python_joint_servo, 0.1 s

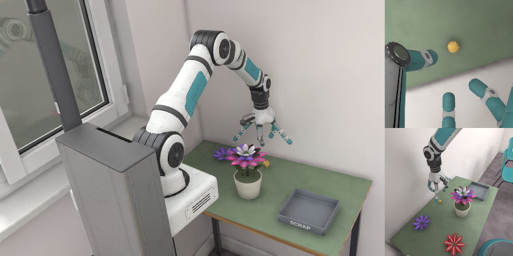R joints -9 53 80 -3 45 -11, 691 89 156, 3 -3 -100, 93 36 2, 55, tips 0 -35 146, 113 -36 129, 21 29 146, -21 28 147, -110 -36 132. Torso joints 757. Base. Camera -497 -713 1017, 61 63 -48, 66 -74 -12
arm.servo_j([-0.152, 0.924, 1.395, -0.046, 0.794, -0.184])
arm.gripper.move(0.055)
arm.move_thumb(0.000, -0.035, 0.146)
arm.move_index(0.113, -0.036, 0.129)
arm.move_middle(0.021, 0.029, 0.146)
arm.move_ring(-0.021, 0.028, 0.147)
arm.move_little(-0.110, -0.036, 0.132)
torso.move(0.757)
base.move(0.000, 0.000, 0.000)

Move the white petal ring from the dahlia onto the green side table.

arm.servo_j([-0.158, 0.782, 1.532, -0.070, 0.781, -0.289])
arm.move_index(0.114, -0.037, 0.128)
arm.move_middle(0.021, 0.028, 0.146)
arm.move_ring(-0.021, 0.029, 0.147)
arm.move_little(-0.114, -0.037, 0.128)
